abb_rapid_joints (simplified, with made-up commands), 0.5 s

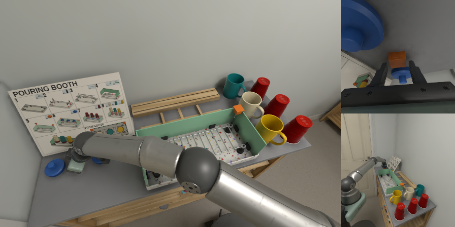R joints 7 68 12 44 4 36 -27, 871 2 33, 53 18 -83, -31 95 0, 47. Torso joints 520. Base. Camera 412 101 682, 22 -58 -78, -94 -35 -1
MoveAbsJ [7.4,68.3,11.8,44.3,4.1,36.4,-26.9], v10, fine, tool0;
g_MoveTo 47.0;
Set_torso [520.2];
Set_base [0.0,0.0,0.0];

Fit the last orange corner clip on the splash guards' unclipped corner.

MoveAbsJ [7.1,69.9,11.8,42.9,4.1,36.1,-27.0], v30, fine, tool0;
